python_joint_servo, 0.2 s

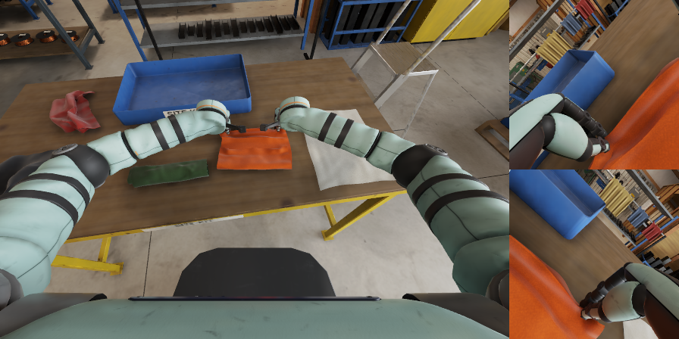R joints 58 32 -60 83 47 -76 87, 590 -83 31, 8 3 -100, 100 2 8, 0, tips 11 36 105, 19 42 106, 1 42 105. L joints 58 34 -62 86 47 -79 93, 582 97 31, 9 -3 -100, -100 -3 -9, 0, tips 13 -32 105, 18 -42 105, 3 -40 105. Torso joints 302. Base. Head 0 55. Camera 100 0 555, 51 0 -86, 0 -100 0
right.servo_j([1.015, 0.550, -1.052, 1.445, 0.818, -1.332, 1.520])
right.gripper.move(0.000)
right.move_thumb(0.011, 0.036, 0.105)
right.move_index(0.019, 0.042, 0.106)
right.move_middle(0.001, 0.042, 0.105)
left.servo_j([1.012, 0.598, -1.085, 1.505, 0.820, -1.371, 1.620])
left.gripper.move(0.000)
left.move_thumb(0.013, -0.032, 0.105)
left.move_index(0.018, -0.042, 0.105)
left.move_middle(0.003, -0.040, 0.105)
torso.move(0.302)
base.move(0.000, 0.000, 0.000)
head.move(0.000, 0.959)

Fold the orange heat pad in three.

right.servo_j([1.014, 0.555, -1.050, 1.454, 0.817, -1.337, 1.523])
right.move_thumb(0.017, 0.069, 0.087)
right.move_index(0.015, 0.020, 0.094)
right.move_middle(0.004, 0.032, 0.099)
left.servo_j([1.013, 0.601, -1.082, 1.511, 0.827, -1.379, 1.620])
left.move_thumb(0.017, -0.063, 0.088)
left.move_index(0.015, -0.022, 0.094)
left.move_middle(0.004, -0.029, 0.099)
